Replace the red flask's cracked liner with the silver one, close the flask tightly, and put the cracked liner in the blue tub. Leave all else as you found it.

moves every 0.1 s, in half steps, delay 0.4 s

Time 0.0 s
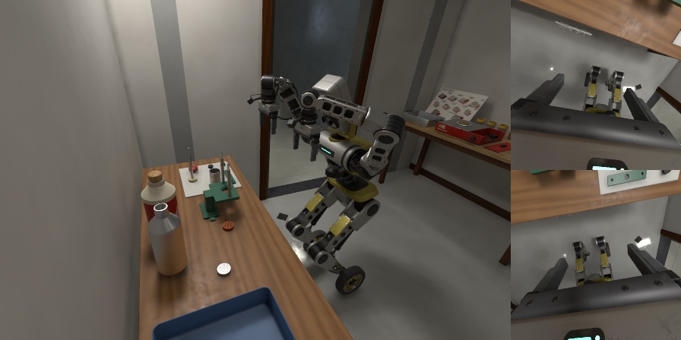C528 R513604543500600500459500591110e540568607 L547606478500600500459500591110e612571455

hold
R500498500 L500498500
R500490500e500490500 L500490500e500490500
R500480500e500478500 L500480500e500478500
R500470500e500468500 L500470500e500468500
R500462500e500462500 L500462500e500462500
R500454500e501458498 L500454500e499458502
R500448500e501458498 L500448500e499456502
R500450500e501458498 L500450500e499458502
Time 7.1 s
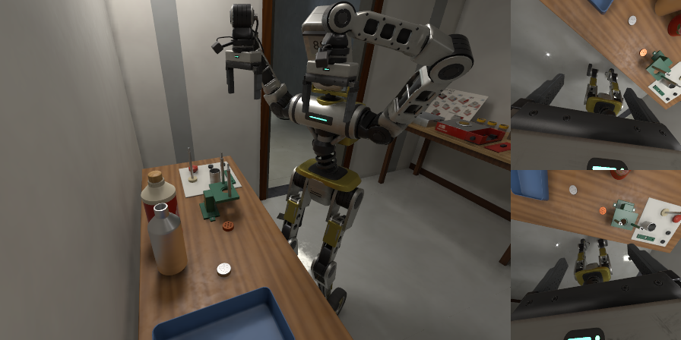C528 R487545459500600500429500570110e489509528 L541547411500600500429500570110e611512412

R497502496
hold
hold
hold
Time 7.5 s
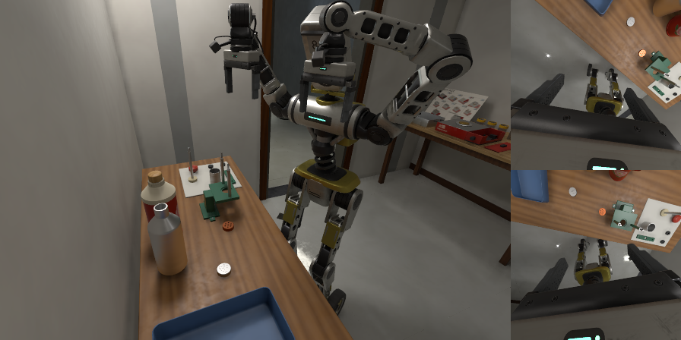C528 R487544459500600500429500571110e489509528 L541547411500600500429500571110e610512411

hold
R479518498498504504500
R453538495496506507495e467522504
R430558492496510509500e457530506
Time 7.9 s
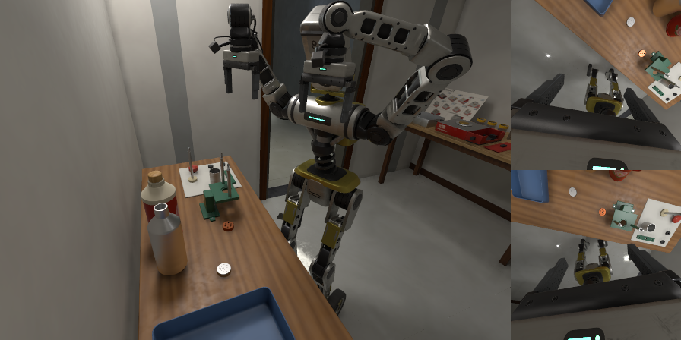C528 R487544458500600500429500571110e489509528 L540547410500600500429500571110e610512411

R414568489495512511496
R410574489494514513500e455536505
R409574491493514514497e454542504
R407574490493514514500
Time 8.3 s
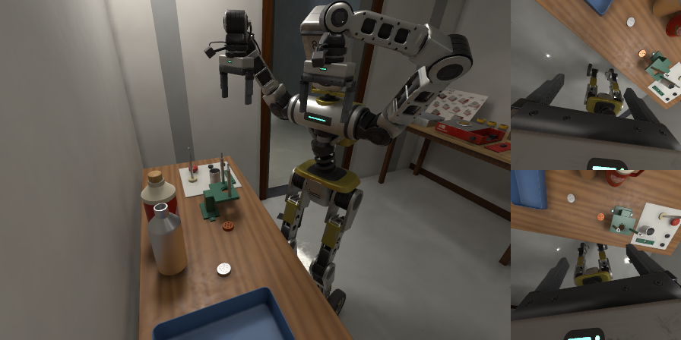C528 R480550458497600498432499573105e486511529 L541547410500600500429500571110e610512411

R407574490493514514497e459546502
R410574489491514513500
R407574490491514513497
R407574490491514513500e465550498
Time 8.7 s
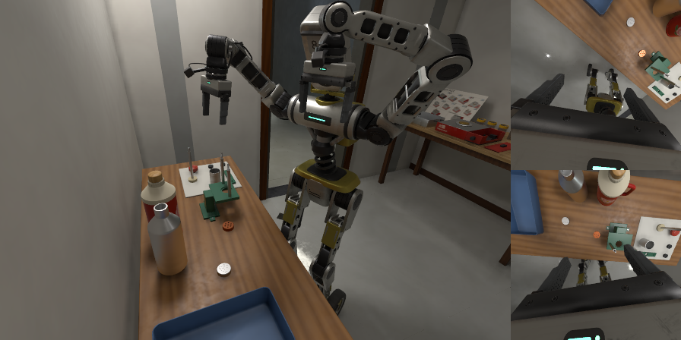C528 R461565455487599495440496580098e476518530 L540547410500600500429500571110e610512411

R408574488489514513496e465554494
R407574490489512513500e470550492
R407572490491512513497e474552489
R411570490489512513500e476552486
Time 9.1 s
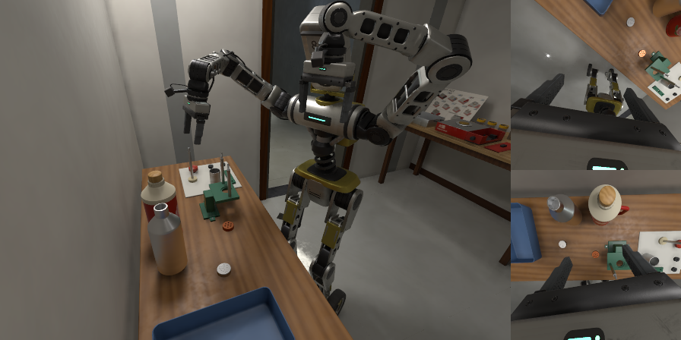C528 R441581453477597491449495586092e468527529 L540547410500600500429500571110e610512411

R416566490489512513500e481546484
R433552492490510511500
R454536493494506508500
R478516496
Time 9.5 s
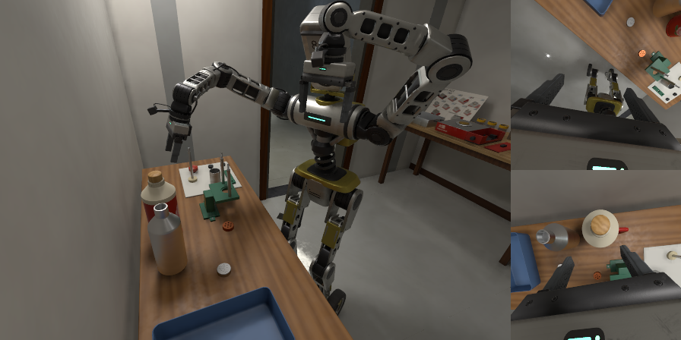C528 R422597451468594487457497590085e462539527 L540547410500600500429500571110e610512411

R492504498499502502500
hold
hold
R498518499
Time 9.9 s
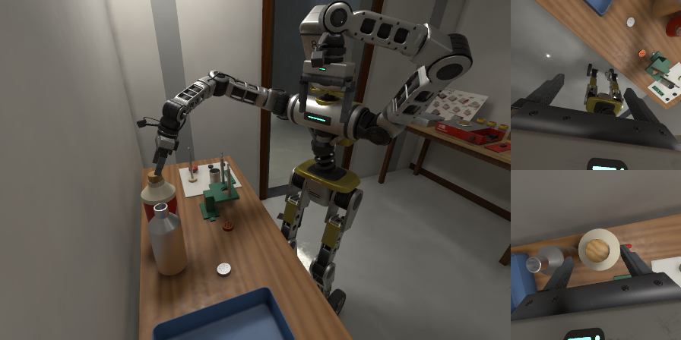C528 R409607450461591485463499593085e459547524 L540547410500600500429500571110e610512411

R495536497
R490546497
R491544496
R493540496
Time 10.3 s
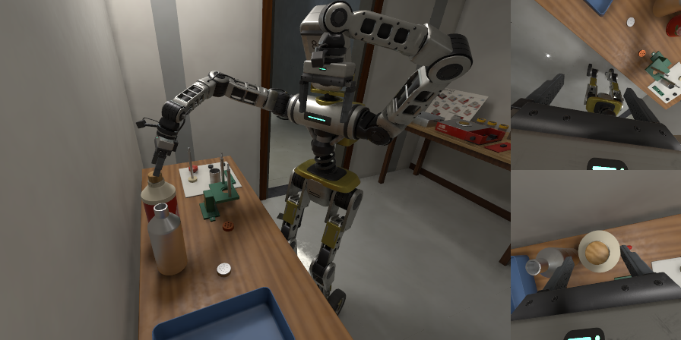C528 R408608450460591485463500593085e459547524 L540547410500600500429500571110e610512411

R493534496e495528497
R496520498e495524502
R497508501e498510504
hold
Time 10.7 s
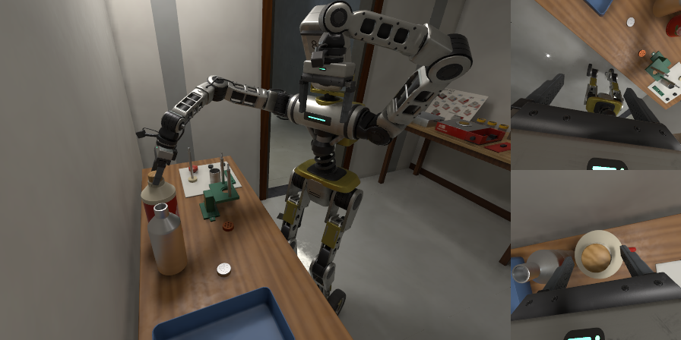C528 R407617449461591485464500593085e458551522 L540547410500600500429500571110e610512411

R500498500500500500460
R500498500500500500460
R500500500500500500460
R500500500500500500460
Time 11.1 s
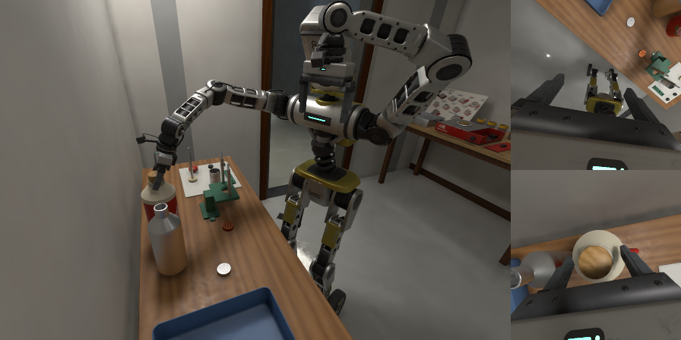C528 R406621449460591485463500593085e457555521 L540547410500600500429500571110e610512411

R500500500500500500490
R500500500500500500490
R500500500500500500490
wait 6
R503480499
R510462498
R529448492
R554446486
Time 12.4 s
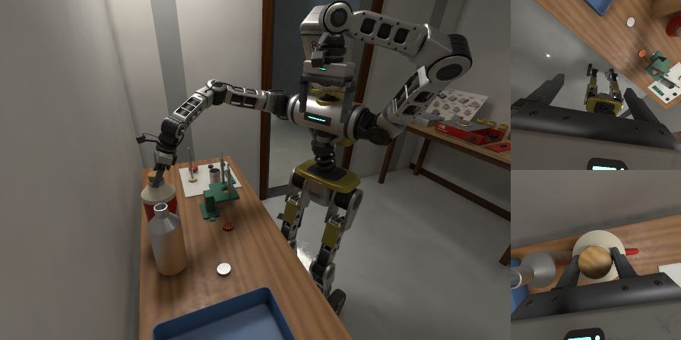C528 R406621449460591485463500593056e457555522 L540547410500600500429500571110e610512411

R573452482
R586462480
R593476479500502500500
R596486478
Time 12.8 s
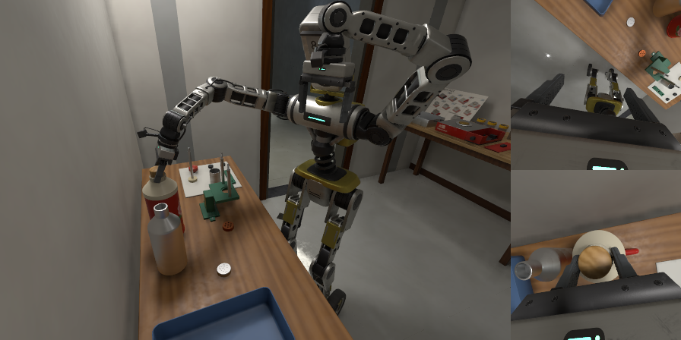C528 R410614448461591485464499593056e457552522 L540547410500600500429500571110e610512411

R597494479e514474480
R597496479e517474475
R597496479e517478470
R598496477e518480464
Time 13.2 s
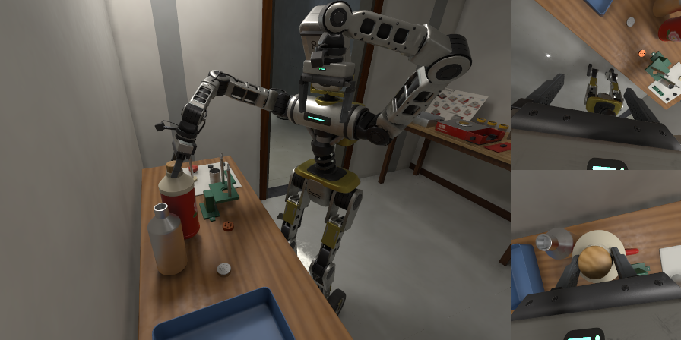C528 R428608444460591485464500593056e459546523 L540547410500600500429500571110e610512411

R598496477500502500500e521480461
R598496477e526480457
R597496479
R597496479
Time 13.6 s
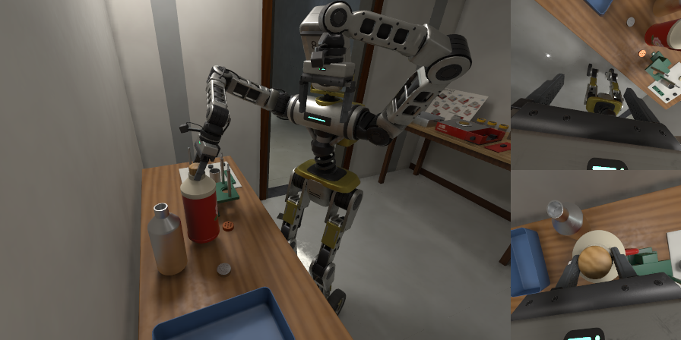C528 R449608439460591485465500593056e462541518 L540547410500600500429500571110e610512411

R599498480
R597502479500502500500
R593514479
R588526481
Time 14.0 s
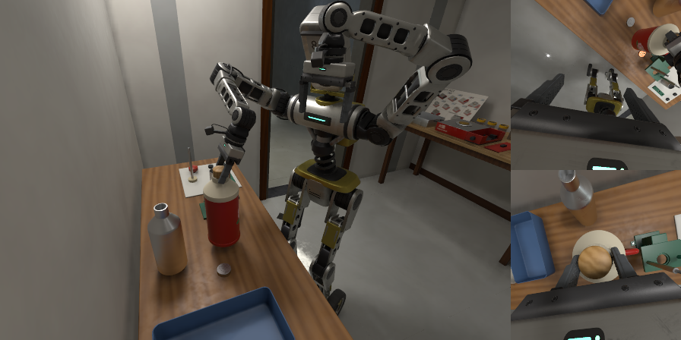C528 R469608434460591486466500594056e467537508 L540547410500600500429500571110e610512411

R572530484
R554530489e531508460
R532526494e519508474
R517522497e511508483
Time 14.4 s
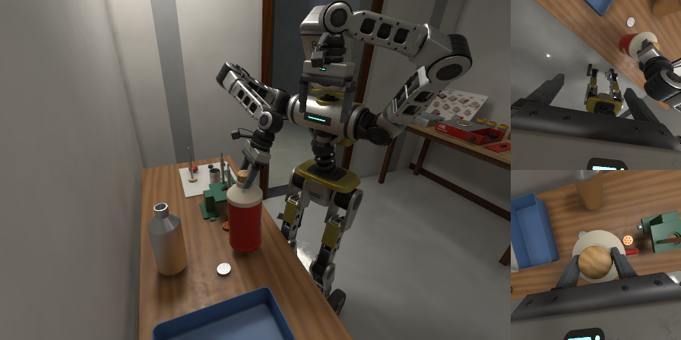C528 R490610429460591486467500594056e475536497 L540547410500600500429500571110e610512411

R507520499e503510490
R504520502e502510492
R502510501e502504496
Re501500498
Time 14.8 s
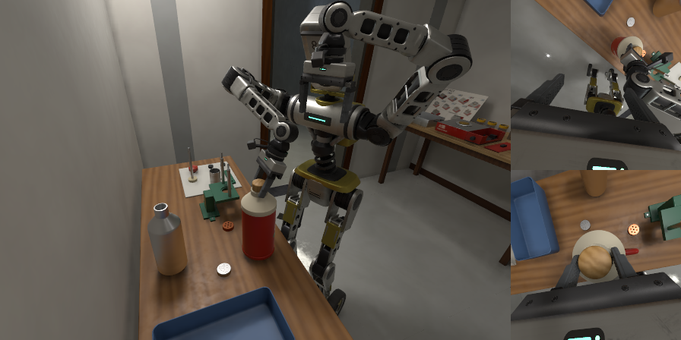C528 R500617427460591486466500594056e481538488 L540547410500600500429500571110e610512411

R500496500
hold
hold
R502500501500500500528
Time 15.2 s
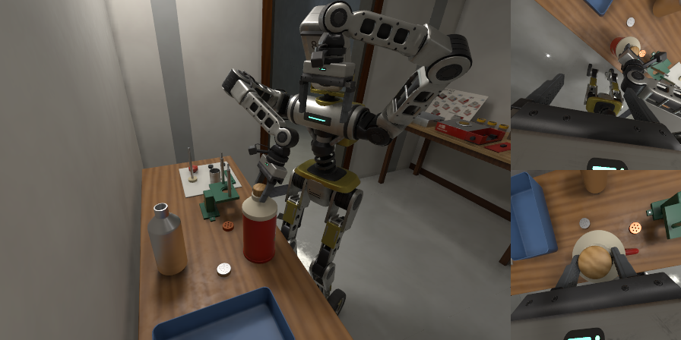C528 R500621427460591486466500594056e481540486 L540547410500600500429500571110e610512411

hold
hold
R499500502
hold
hold
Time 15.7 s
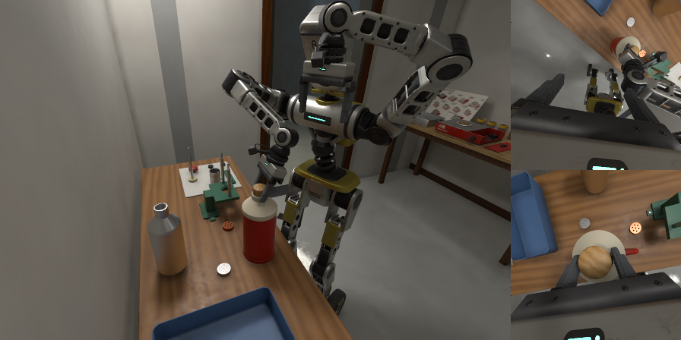C528 R500621427460591486466500594061e481541486 L540547410500600500429500571110e610512411

R500498500
R505476503
R510450503
R512432508500496500500
R509428518501490498478
